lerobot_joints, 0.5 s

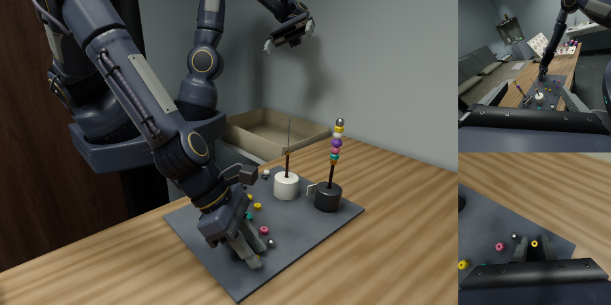R joints -6 55 -7 92 55 6 92, 617 -97 806, 49 32 -81, 54 -84 0, 29. L joints 41 -6 -7 119 56 85 28, 345 276 1125, 53 -80 -28, -82 -40 -41, 110. Torso joints 497. Base. Camera 875 -366 1189, -70 57 -44, 64 77 -2
{"right_j1.pos": -6.0, "right_j2.pos": 55.1, "right_j3.pos": -6.5, "right_j4.pos": 92.2, "right_j5.pos": 55.3, "right_j6.pos": 5.6, "right_j7.pos": 91.9, "right_grip.pos": 26, "left_j1.pos": 41.0, "left_j2.pos": -6.5, "left_j3.pos": -7.2, "left_j4.pos": 118.6, "left_j5.pos": 56.0, "left_j6.pos": 85.4, "left_j7.pos": 28.2, "left_grip.pos": 100, "t1.pos": 497.1, "forward.pos": 0.0, "left.pos": 0.0, "turn_left.pos": 0.0}

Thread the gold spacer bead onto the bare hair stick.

{"right_j1.pos": -6.2, "right_j2.pos": 55.1, "right_j3.pos": -6.9, "right_j4.pos": 92.2, "right_j5.pos": 55.3, "right_j6.pos": 5.8, "right_j7.pos": 92.1, "right_grip.pos": 9, "left_j1.pos": 41.0, "left_j2.pos": -6.5, "left_j3.pos": -7.2, "left_j4.pos": 118.6, "left_j5.pos": 56.0, "left_j6.pos": 85.4, "left_j7.pos": 28.2, "left_grip.pos": 100, "t1.pos": 497.1, "forward.pos": 0.1, "left.pos": 0.0, "turn_left.pos": 0.0}
